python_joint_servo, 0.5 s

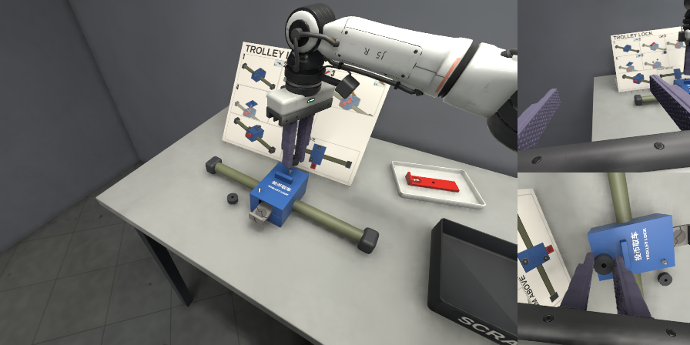R joints 97 17 -90 66 -85 95 -164, 563 -103 910, 0 0 -100, -53 85 0, 26. L joints -14 42 56 114 114 -70 139, 426 414 1056, 81 -58 -7, -58 -81 3, 128. Torso joints 278. Base. Camera 153 -4 1252, 73 -3 -68, -5 -100 0
right.servo_j([1.696, 0.300, -1.563, 1.143, -1.484, 1.661, -2.857])
right.gripper.move(0.026)
left.servo_j([-0.249, 0.730, 0.979, 1.996, 1.984, -1.216, 2.423])
left.gripper.move(0.128)
torso.move(0.278)
base.move(0.000, 0.000, 0.000)

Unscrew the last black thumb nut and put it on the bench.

right.servo_j([1.712, 0.495, -1.604, 1.359, -1.449, 1.627, -1.939])
right.gripper.move(0.022)
left.servo_j([-0.249, 0.728, 0.978, 1.996, 1.984, -1.216, 2.420])
torso.move(0.279)
